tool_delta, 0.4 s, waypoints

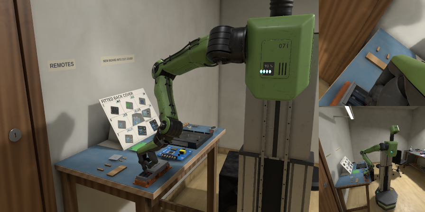R -69 492 1003, -3 100 2, -87 -4 49, 0, tips 21 44 80, 17 47 124, 6 43 75, -10 40 66. Base. Camera 534, -1 22 98, 100 3 0

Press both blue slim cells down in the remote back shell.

R500499511500500500500t500500500i500502501m500500500r500499500
